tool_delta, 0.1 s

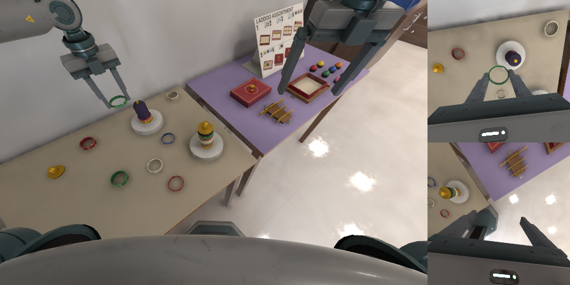R 243 252 336, 0 100 0, 100 0 -3, 128. L -346 380 441, 0 100 -1, 78 0 62, 58. Base. Camera 571, 0 83 56, 100 0 0

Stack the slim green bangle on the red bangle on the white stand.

R500500500500500500500 L519552505499501500488 B500500500
